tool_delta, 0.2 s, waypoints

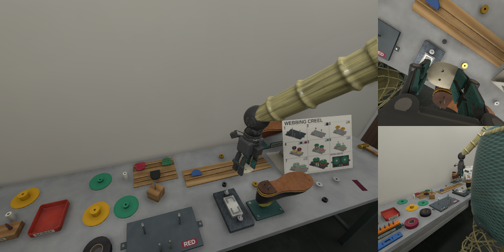R 229 531 513, -1 100 0, 86 1 51, 58. Base. Camera 738, 0 54 84, 100 0 0

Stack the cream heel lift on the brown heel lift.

R469523493499499516492 B500500500
